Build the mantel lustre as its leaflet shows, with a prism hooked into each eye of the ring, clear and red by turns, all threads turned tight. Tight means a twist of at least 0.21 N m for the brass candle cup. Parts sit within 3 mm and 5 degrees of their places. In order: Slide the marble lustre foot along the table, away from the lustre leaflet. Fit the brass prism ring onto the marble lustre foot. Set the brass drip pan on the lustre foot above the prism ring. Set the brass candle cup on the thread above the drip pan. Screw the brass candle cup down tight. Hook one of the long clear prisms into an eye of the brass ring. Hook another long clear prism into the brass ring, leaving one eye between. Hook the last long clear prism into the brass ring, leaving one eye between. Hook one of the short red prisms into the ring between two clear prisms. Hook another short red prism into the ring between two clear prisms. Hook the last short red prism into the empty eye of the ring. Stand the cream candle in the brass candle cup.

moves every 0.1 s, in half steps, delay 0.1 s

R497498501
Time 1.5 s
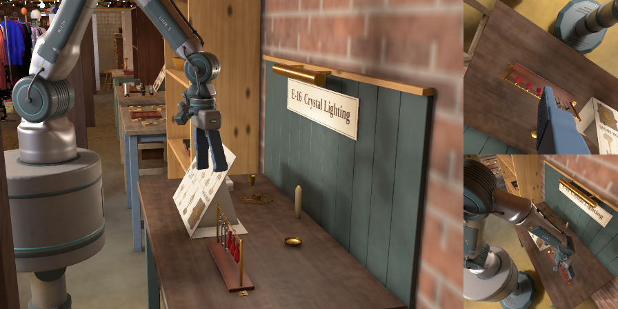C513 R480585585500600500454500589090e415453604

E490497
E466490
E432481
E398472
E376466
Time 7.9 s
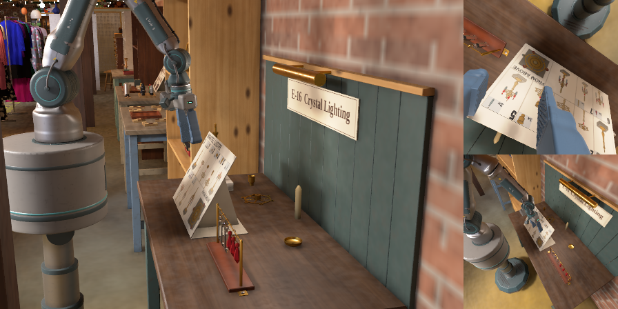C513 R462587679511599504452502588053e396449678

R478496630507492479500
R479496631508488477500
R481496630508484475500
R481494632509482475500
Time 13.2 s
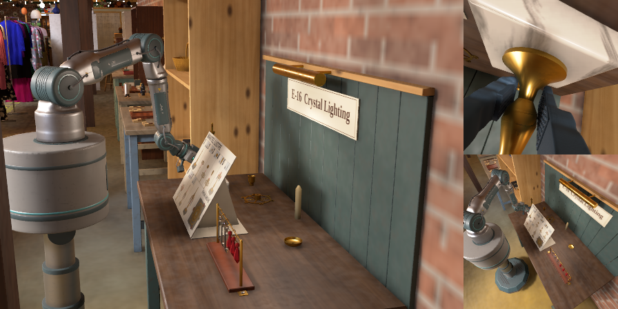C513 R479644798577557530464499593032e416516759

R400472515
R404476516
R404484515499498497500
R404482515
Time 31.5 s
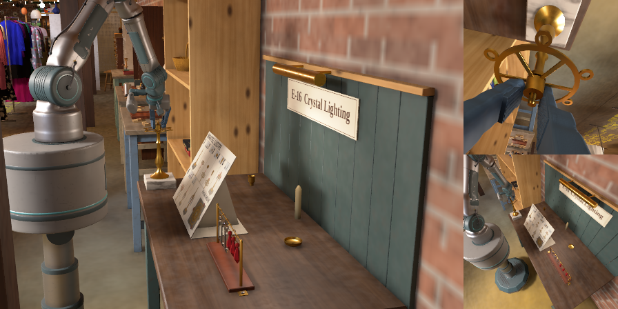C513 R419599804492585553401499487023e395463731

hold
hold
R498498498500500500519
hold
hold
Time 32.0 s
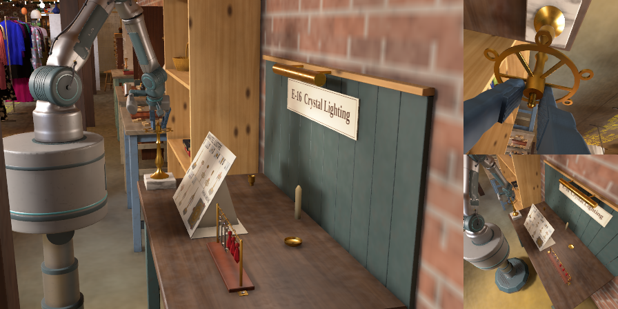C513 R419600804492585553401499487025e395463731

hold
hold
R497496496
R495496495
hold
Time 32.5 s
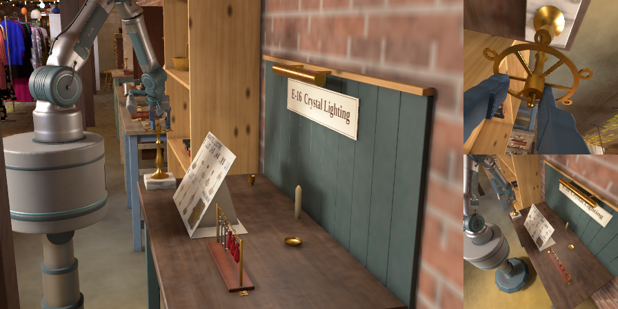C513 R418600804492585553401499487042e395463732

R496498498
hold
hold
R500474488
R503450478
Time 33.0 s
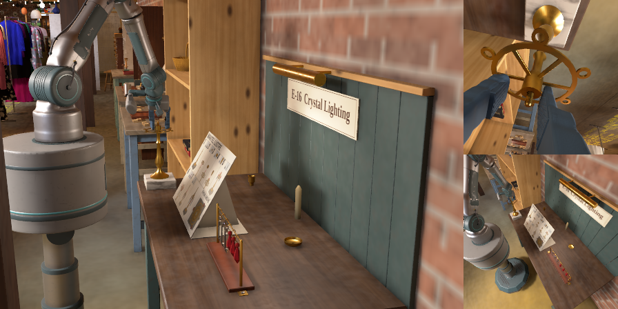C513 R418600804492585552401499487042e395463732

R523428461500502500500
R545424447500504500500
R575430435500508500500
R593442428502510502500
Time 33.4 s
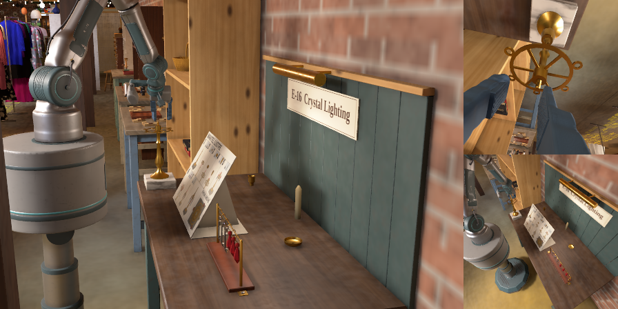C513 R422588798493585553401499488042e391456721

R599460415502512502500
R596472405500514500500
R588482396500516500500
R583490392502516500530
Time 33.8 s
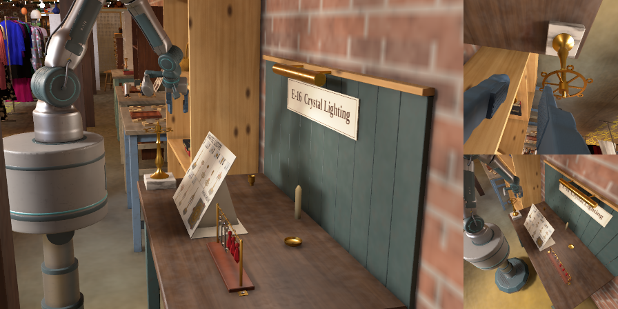C513 R442579781496584554400498496042e394453709

R580496388502516500500
R579498388500516500500
R577500387500518500500
R574502387500518500500
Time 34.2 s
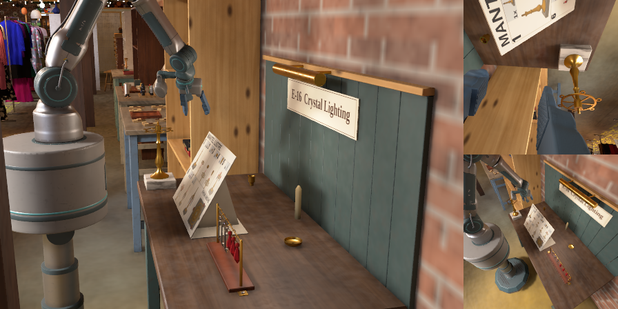C513 R459578759502583556400497507072e400452699

R573506384502520500500
R573506385502520500500
R574506384502520500500
R572508385500520500500
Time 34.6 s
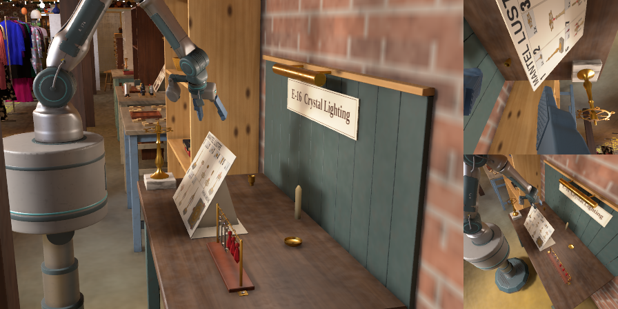C513 R474579736509582557402496520072e406454689

R571508386500520500500
R570508387500520500500
R570510385502520499500
R569512385502520499500
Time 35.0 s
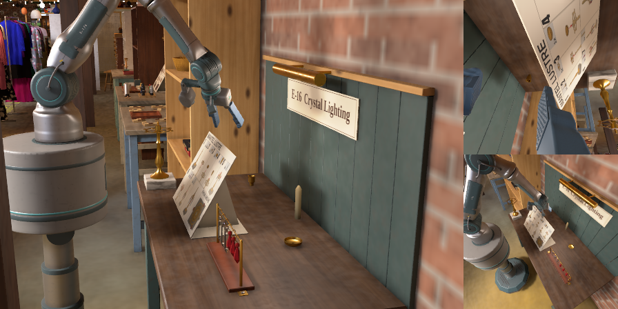C513 R489580712515581556406495533072e414459678

R568516386502520499500
R568518388502522499500
R569522390502522499500
R570526388499520498500
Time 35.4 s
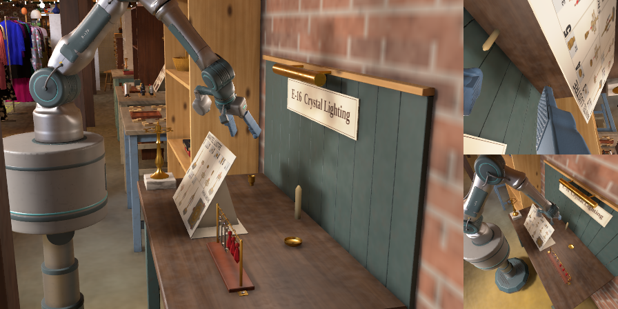C513 R504584688523580555411494546072e422466666

R568532391499520498500
R567540392502520499500
R565550396502520499500
R565560401500518497500
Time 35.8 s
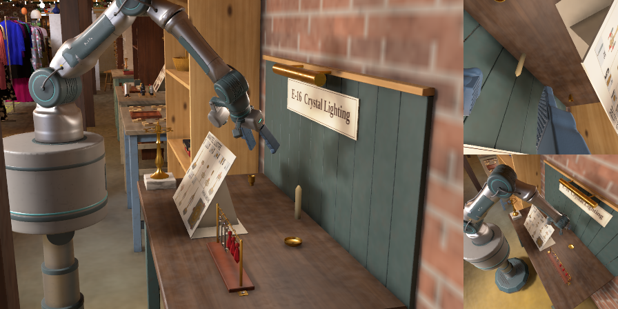C513 R518590665530580552418493557072e430477655

R560574413500518497500
R555588424500518497500
R546604440500518497500
R537616457500518497500
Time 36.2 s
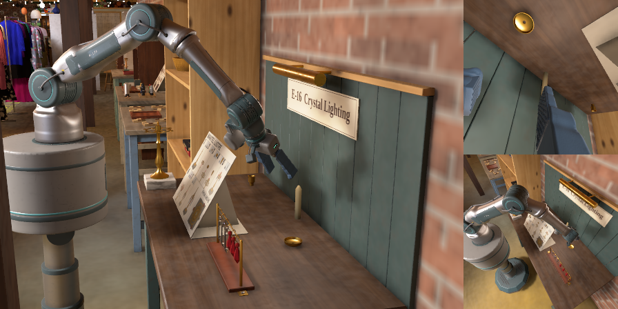C513 R531606646536579549426492566072e439496644

R523626481503516497500
R513628501503514497500
R503622515500514497500
R499606524498512499500
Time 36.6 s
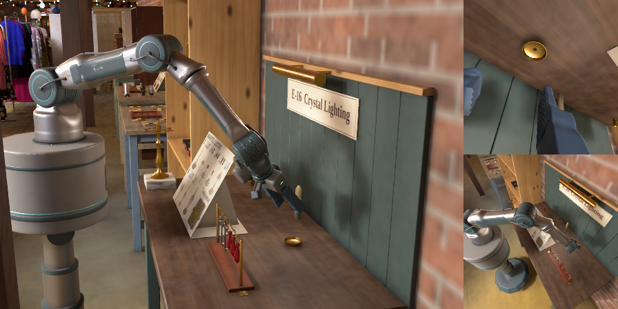C513 R537631640542578547433491574072e446517639

R495580524498508499500
R495552516500506497500
R497524508
hold
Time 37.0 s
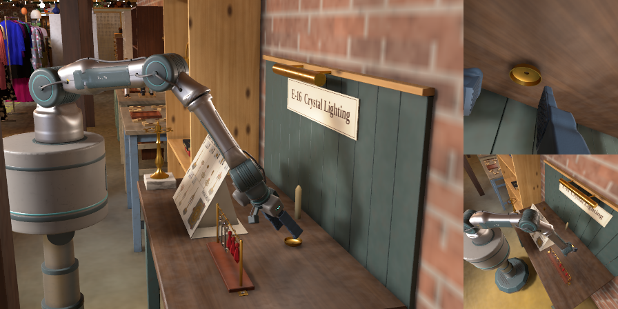C513 R537649644545578544437492578072e449528640

hold
R496496502
R499498504
R510508517
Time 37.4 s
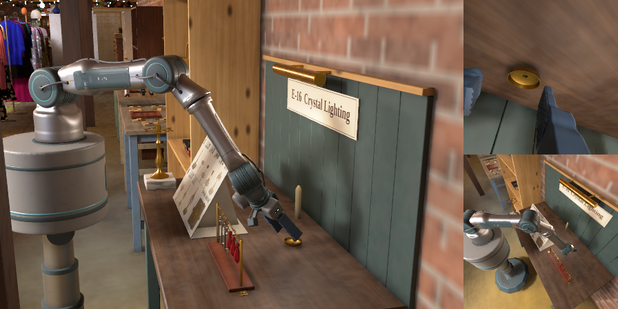C513 R537650644546577544438492578072e449529641

R521518529
R528528534
R525530527500500500500
R517530517
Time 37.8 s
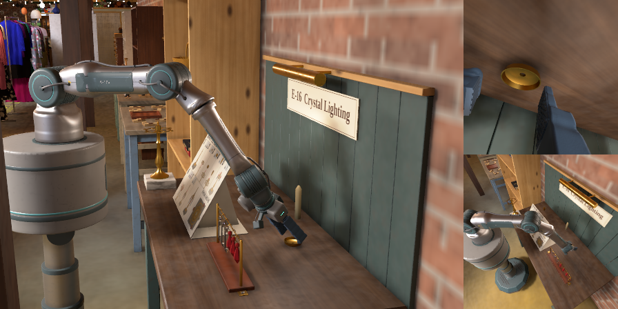C513 R542655649545578544438492578072e451534644

R511524508
R504512501
hold
R497496500
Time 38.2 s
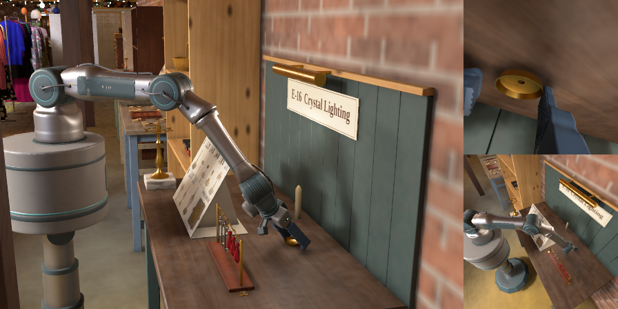C513 R545659651545578544438492578072e452542645

R497496500500500500479
hold
hold
hold
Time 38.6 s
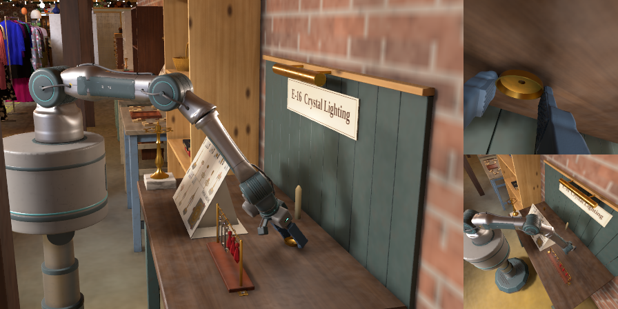C513 R545659651545578544438492578056e452542645

hold
R496496502498500499495
hold
R496496502500500500500
hold
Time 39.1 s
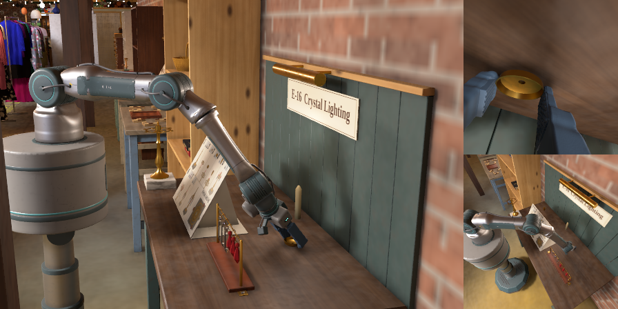C513 R545659651545578544438492578055e452542645

hold
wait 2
R496496502
R497496505
hold
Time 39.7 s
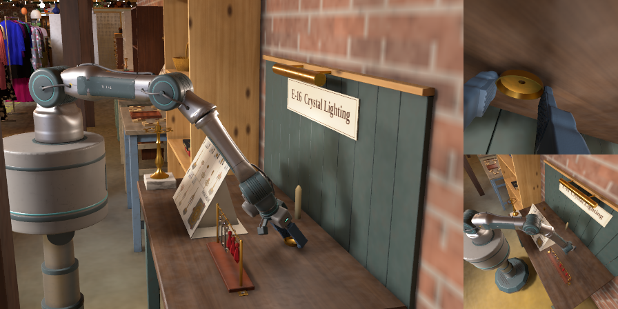C513 R545659651545578544438492578055e452542645

hold
hold
R497470500
R498442499
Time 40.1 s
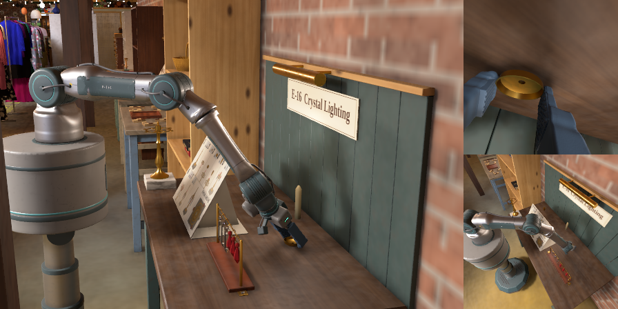C513 R545659651545578544438492578055e452542646

R509408494
R520392489500496500500
R535378481500494500500
R544376480500494500500
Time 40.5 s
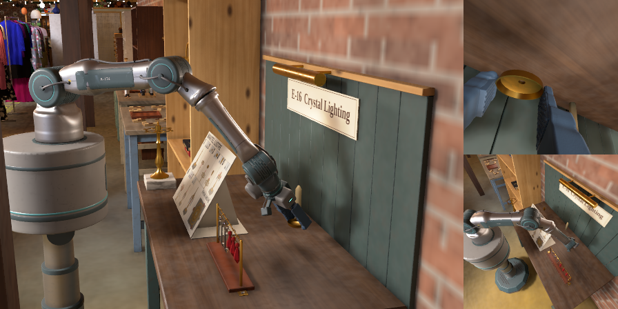C513 R548641650545578544437492577055e451530646

R536374491500494500500
R518374513500494500500
R486382545500494500500
R457396573500492500500
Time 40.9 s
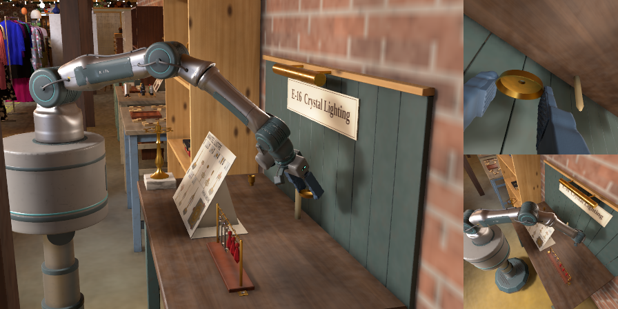C513 R555616649543578546434492575055e449519646

R437412590500490500500
R429426597500490500500
R424436600502490501500
R421442601502490501500
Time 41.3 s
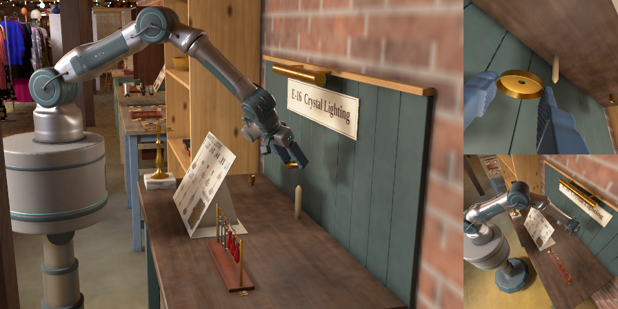C513 R542599667541578548430493571055e443495655

R418448601501490501500
R417452603501488501500
R415454604501488501500
R415456604500488500500
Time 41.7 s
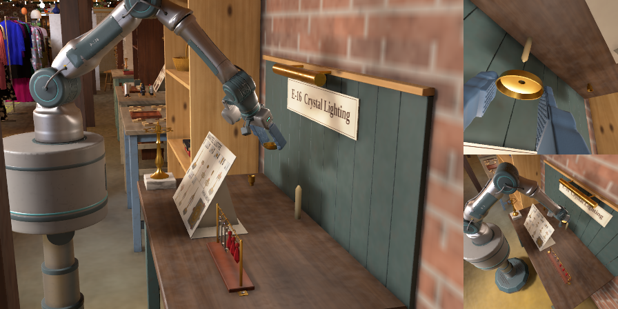C513 R526589688537578551425493566055e433477666

R414460604500490500500
R414460604501490501500
R413462604501488501500
R412464603501488501500
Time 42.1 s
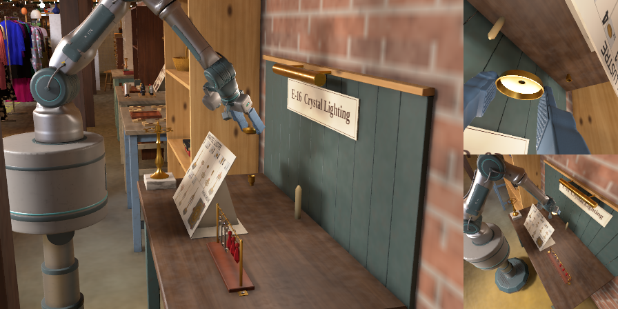C513 R509581709534578553421493561055e421464676

R411466602500488500500
R410468605500490500500
R410470605501490502500
R411470604501490502500
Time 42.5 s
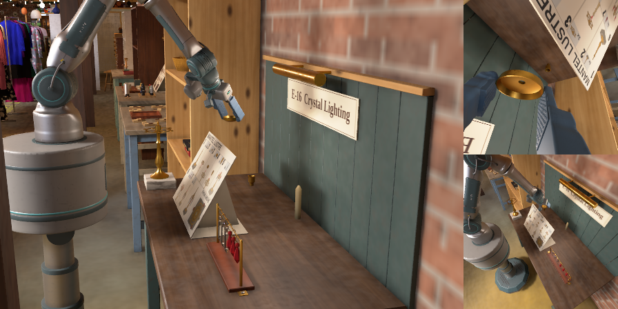C513 R491574730530578555417493556055e409456685

R409474603500488500500
R408476601500488500500
R407480601501490502500
R407484599501490502500
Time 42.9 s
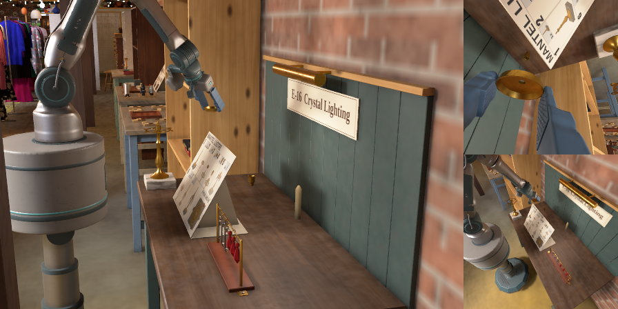C513 R473570751526578557413493549055e397450693

R405490601501490502500
R405496601502490499500
R404502597502490499500
R404510594501490502500
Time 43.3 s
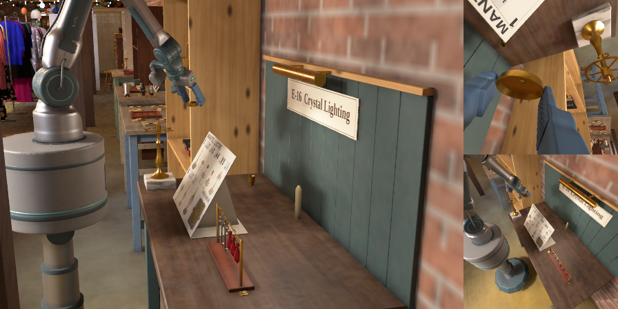C513 R454569772523578558411493544055e387447699

R403522590501492502500
R402534589503492501500
R403542587502492499500
R406544584500492500500
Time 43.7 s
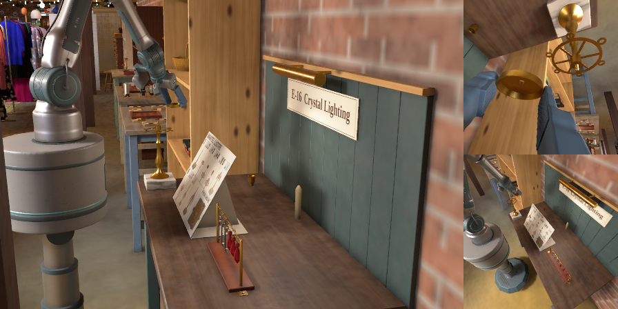C513 R434574791519578560408492539055e383448708

R412544574
R425544562503496501500
R453542537
R481536515
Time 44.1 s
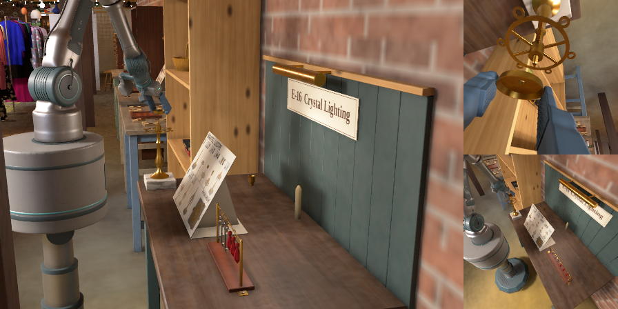C513 R417583806517578560407492536055e381452721

R496522502
hold
hold
hold
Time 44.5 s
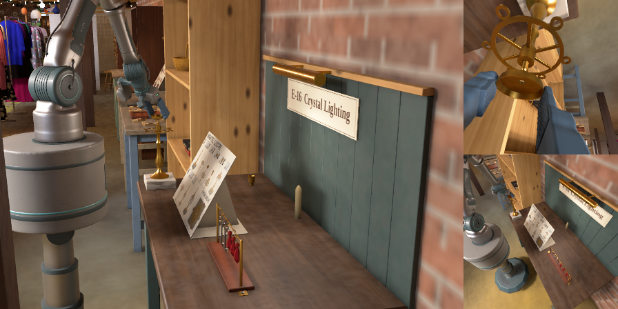C513 R416588807516578561407492536055e382455726

hold
hold
R502498495
hold
hold
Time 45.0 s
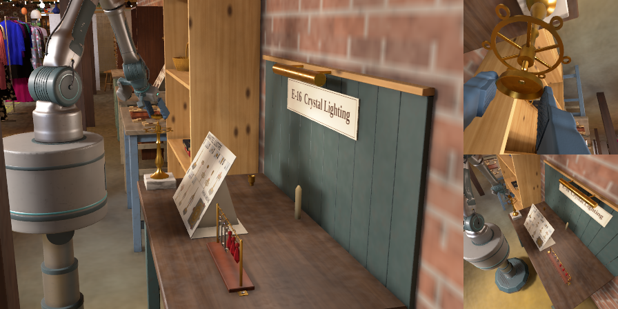C513 R416588807517578561407492536055e382455726

hold
R498498496
R498502496
R497506495
R498508495
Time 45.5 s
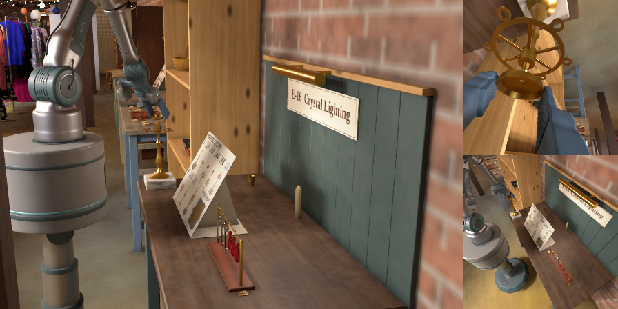C513 R417588807517578561407492536055e383456726

R497510495
R498510496
R498508496
R498508496
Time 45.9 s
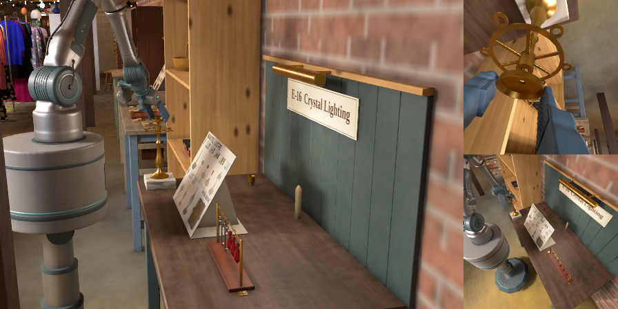C513 R416591807517578561407492536055e384457728

R498508496
R498508496
R498508496
R498510496
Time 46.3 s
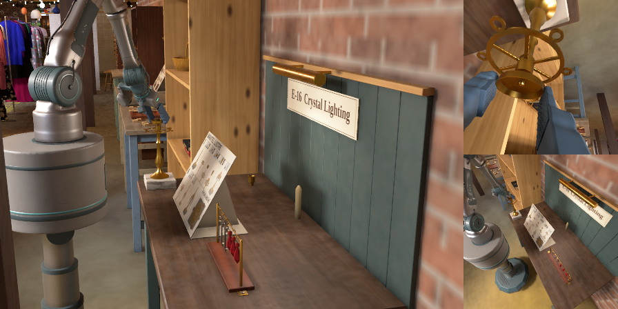C513 R416593806517578561407492536055e384458730

R498508496
R499504498
hold
hold
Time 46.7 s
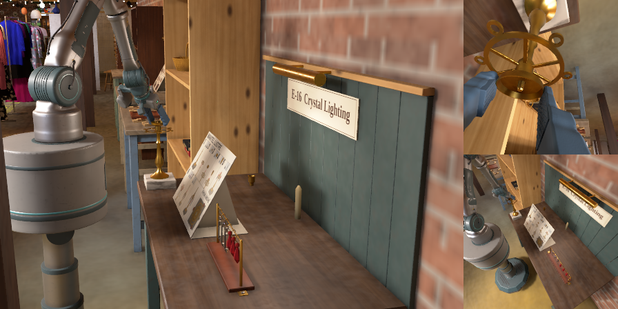C513 R416595806517578561407492536055e385459731

R499498498500498500517
hold
R497496497500500500500
R495496498
hold
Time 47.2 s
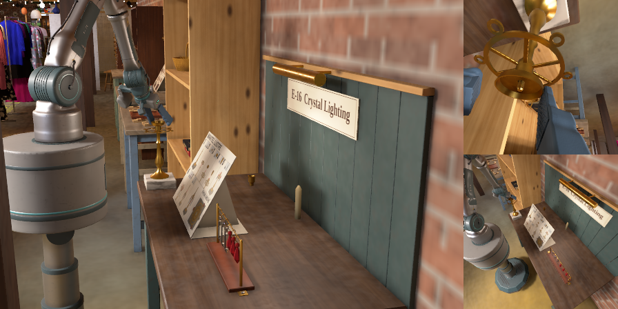C513 R416595807516578561407492535072e385459731

hold
hold
R495476489
R497454484
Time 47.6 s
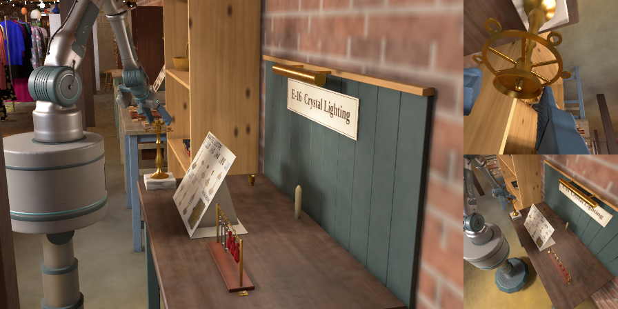C513 R416594807516578561407492535072e385459731

R520438482500504500500
R552442488502510499500
R590462500502518499500
R617488507501524497500
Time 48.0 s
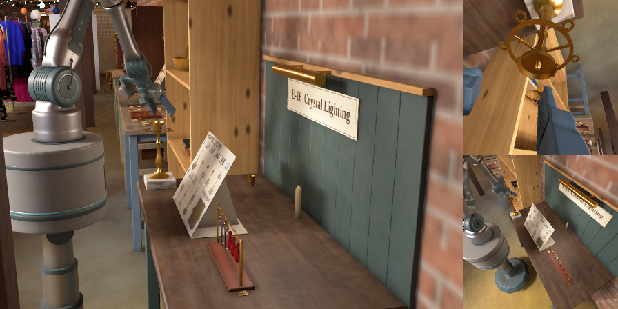C513 R425583804521577560409492541072e384454722

R629510508500528496500
R626524505501532495474
R618536497501534494500
R610544494501536494500
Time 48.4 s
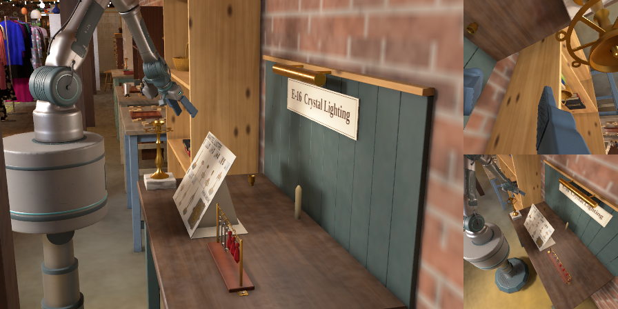C513 R448587806533577555418493557065e391459726

R607552492501536494500
R604556491502536493500
R603564488501538493500
R604570486501540493500
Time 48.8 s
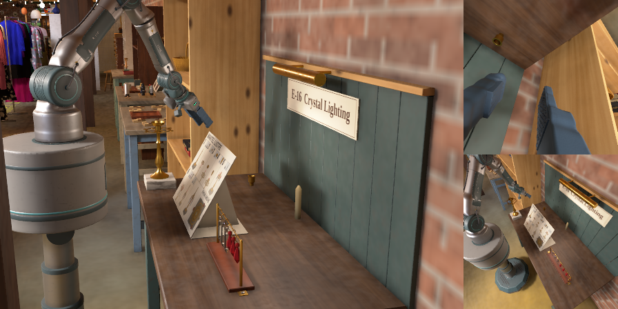C513 R470598806547575546435495575046e402469734

R602576487499540492500
R600580486497540493500
R593586486498540495500
R588590489499538493500
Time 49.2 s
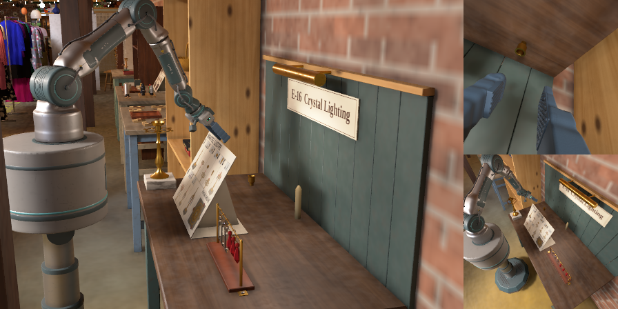C513 R491614804561574530458497591046e413486743

R579598491499534493500
R570602494497532495500
R555600497499528496500
R537590500499522496500
